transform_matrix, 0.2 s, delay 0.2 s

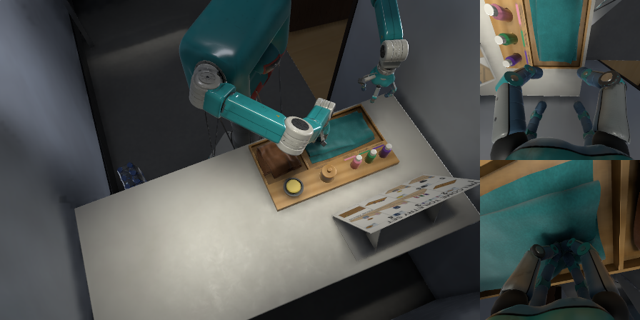R 374 -33 34, 1 0 -100, -97 23 -1, 8, tips 0 -6 123, 12 0 124, 0 15 123, -5 0 124. L 512 122 250, 0 0 -100, -99 -10 0, 69, tips 0 41 123, 41 0 123, 0 -41 123, -42 0 123. Base. Camera 519 -799 1355, -26 36 -90, 87 48 -6
right matrix: -0.231 -0.973 0.011 0.374 -0.973 0.231 0.000 -0.033 -0.003 -0.010 -1.000 0.034; gripper: 0.008; thumb: 0.000 -0.006 0.123; index: 0.012 0.000 0.124; middle: 0.000 0.015 0.123; ring: -0.005 0.000 0.124
left matrix: 0.100 -0.995 0.004 0.512 -0.995 -0.100 0.002 0.122 -0.002 -0.004 -1.000 0.250; gripper: 0.069; thumb: 0.000 0.041 0.123; index: 0.041 0.000 0.123; middle: 0.000 -0.041 0.123; ring: -0.042 0.000 0.123
base: 0.000 0.000 0.000

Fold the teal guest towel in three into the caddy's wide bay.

right matrix: -0.230 -0.973 0.012 0.368 -0.973 0.230 0.001 -0.032 -0.004 -0.011 -1.000 0.050; gripper: 0.000; thumb: 0.000 0.011 0.111; index: -0.017 0.000 0.105; middle: 0.000 -0.010 0.107; ring: 0.021 0.000 0.103
left gripper: 0.070; thumb: 0.000 0.042 0.123; index: 0.042 0.000 0.123; middle: 0.000 -0.042 0.123
